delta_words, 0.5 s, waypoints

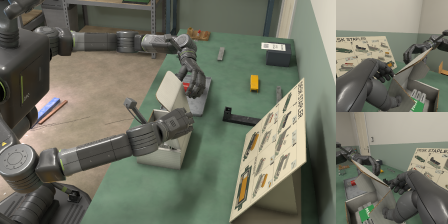R 18 671 952, -3 65 76, 86 -37 35, 46, tips 14 16 124, 21 77 125, 3 77 125, -12 78 122, -27 79 109. L 58 670 1127, -35 65 -67, -62 37 69, 46, tips 14 -16 124, 21 -77 126, 4 -77 125, -12 -78 122, -28 -80 110. Base. Camera 845, 1 56 83, 100 -1 0

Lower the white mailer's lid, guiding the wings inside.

R left 35 down 30 away 10 tipnear 3 tipright 14 close 1t503501500i500500500r500500500l500500500 L left 35 down 30 away 5 tipnear 3 tipright 13 close 1t503499500i500500500m500500500r500500500l500500500 B500500500
